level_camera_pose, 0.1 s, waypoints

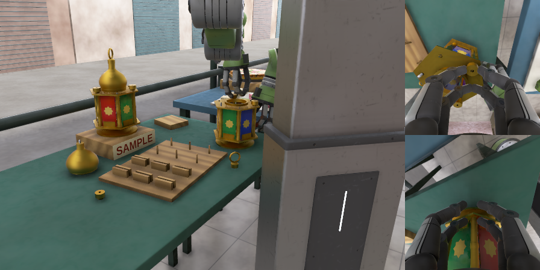R 191 380 1151, -31 93 -20, 54 0 -84, 17, tips 19 -17 147, 18 17 147, -18 16 147, -18 -17 146. L 126 260 1154, 11 99 -9, 62 0 79, 15, tips 19 15 145, 18 -16 145, -18 -5 141, -18 4 141. Base. Camera 422, 0 34 94, 100 0 0
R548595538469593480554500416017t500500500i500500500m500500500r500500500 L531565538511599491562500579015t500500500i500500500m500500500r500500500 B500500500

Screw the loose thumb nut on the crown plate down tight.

R548596537469593480554500416017m500505503 L531565538509599491567500575001t499468481i500546468m500532477r500468477
